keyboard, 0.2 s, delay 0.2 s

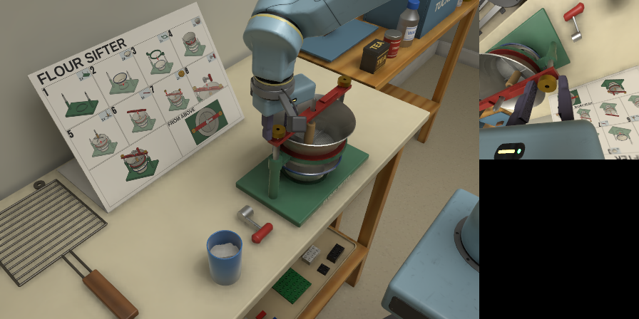R 53 493 601, 0 100 0, -84 0 -54, 36. Camera 1509, 0 68 73, 100 0 0

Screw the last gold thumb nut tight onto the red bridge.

> d6 s2 q23
